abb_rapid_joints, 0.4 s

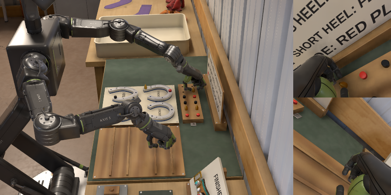R joints 60 71 -65 99 61 -56 33, 528 -391 49, 1 -1 -100, 100 0 1, 13, tips 18 27 106, 18 67 108, 6 44 74, -10 40 66, -21 39 59. L joints 85 6 -105 41 69 -50 54, 707 70 14, -1 -1 -100, -100 -8 1, 13, tips 18 -27 107, 18 -66 108, 6 -43 74, -10 -40 66, -22 -39 60. Torso joints 382. Base. Camera 483 -1626 1076, 0 84 -54, 100 -2 -4
T_ROB_R: MoveAbsJ [60.5,71.3,-65.0,99.4,60.6,-55.6,32.7], vmax, fine, tool0;
T_ROB_R: g_MoveTo 13.1;
T_ROB_R: Set_thumb [17.7,27.1,106.3];
T_ROB_R: Set_index [17.7,66.7,108.2];
T_ROB_R: Set_middle [6.5,43.7,73.8];
T_ROB_R: Set_ring [-10.1,40.1,66.0];
T_ROB_R: Set_little [-21.2,39.2,59.4];
T_ROB_L: MoveAbsJ [85.3,5.6,-104.6,41.5,69.2,-50.3,53.9], vmax, fine, tool0;
T_ROB_L: g_MoveTo 12.9;
T_ROB_L: Set_thumb [17.8,-26.9,106.6];
T_ROB_L: Set_index [17.6,-66.1,107.6];
T_ROB_L: Set_middle [6.0,-43.4,73.9];
T_ROB_L: Set_ring [-9.8,-40.2,65.9];
T_ROB_L: Set_little [-21.7,-38.8,59.7];
Set_torso [381.7];
Set_base [0.0,0.0,0.0];

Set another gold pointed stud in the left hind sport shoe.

T_ROB_R: MoveAbsJ [60.5,71.3,-65.0,99.3,60.7,-55.6,32.6], vmax, fine, tool0;
T_ROB_R: g_MoveTo 12.5;
T_ROB_R: Set_thumb [17.6,27.2,106.2];
T_ROB_R: Set_index [17.8,66.1,108.2];
T_ROB_R: Set_middle [6.5,43.4,73.6];
T_ROB_R: Set_little [-20.9,38.9,59.5];
T_ROB_L: MoveAbsJ [84.8,5.5,-104.8,41.6,68.5,-49.9,54.6], vmax, fine, tool0;
T_ROB_L: g_MoveTo 5.6;
T_ROB_L: Set_thumb [17.8,-31.9,106.6];
T_ROB_L: Set_index [18.6,-61.1,107.6];
T_ROB_L: Set_middle [6.0,-43.5,74.0];
T_ROB_L: Set_ring [-9.8,-40.3,66.0];
T_ROB_L: Set_little [-21.5,-38.8,59.7];
Set_base [0.0,-0.1,0.0];
